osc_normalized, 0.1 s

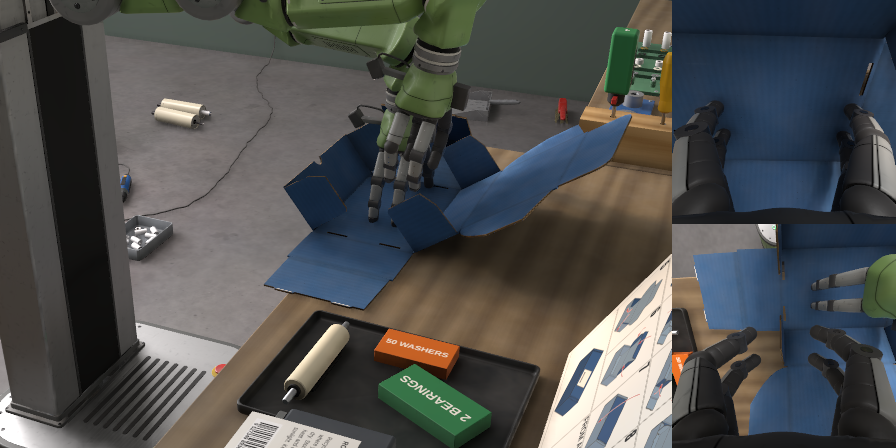R 594 -102 886, -15 1 -99, 4 100 1, 59, tips 18 -37 146, 18 37 146, -18 37 146, -18 -37 147. L 537 42 764, 1 0 -100, 4 100 0, 126, tips 19 75 146, 18 -75 146, -18 -74 146, -18 75 147. Base. Camera 933 -1233 1409, -33 82 -46, 93 38 1

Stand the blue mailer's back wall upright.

[0.007, 0.000, -0.074, 0.001, 0.019, 0.000, 0.07, 0.000, 0.000, 0.000, 0.000, 0.000, 0.000, 0.000, 0.000, 0.000, 0.000, 0.000, 0.000, 0.003, -0.003, 0.007, 0.020, -0.003, -0.014, -0.89, 0.000, 0.000, 0.000, 0.000, 0.000, 0.000, 0.000, 0.000, 0.000, 0.000, -0.005, -0.006, 0.000, 0.000, 0.000]
